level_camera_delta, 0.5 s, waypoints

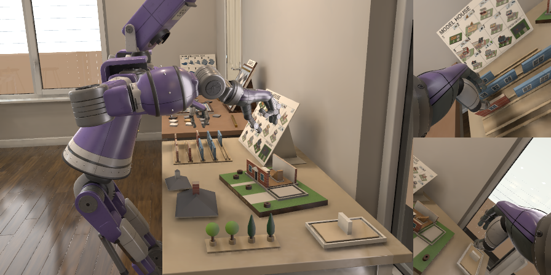R 156 275 1115, 38 90 19, 81 -43 40, 34, tips 15 22 124, 24 71 126, 6 71 126, -10 40 66. L -49 486 1976, 1 100 0, -99 0 -10, 28, tips 15 -26 125, 24 -68 126, 6 -68 126, -10 -41 66. Base. Camera 592, -1 27 96, 100 2 0

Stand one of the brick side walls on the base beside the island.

R500500500500500500499t500500500i500500500r500500500 L494510507501500500501t500500500m500500500r500500500 B500500500
